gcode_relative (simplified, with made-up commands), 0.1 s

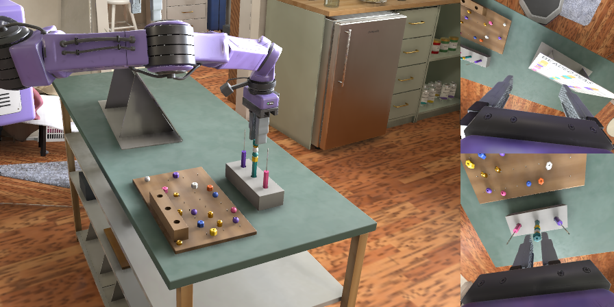R 635 -357 158, 0 0 -100, 23 97 0, 20. L 562 43 402, 0 0 -100, 0 100 0, 94. Base. Camera -214 -1242 721, 58 68 -45, 77 -64 4

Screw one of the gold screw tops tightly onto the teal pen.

T1 G91 G1 X-12.2 Y0.7 Z5.6 A-0.1 B0.0 C1.7 S20.1
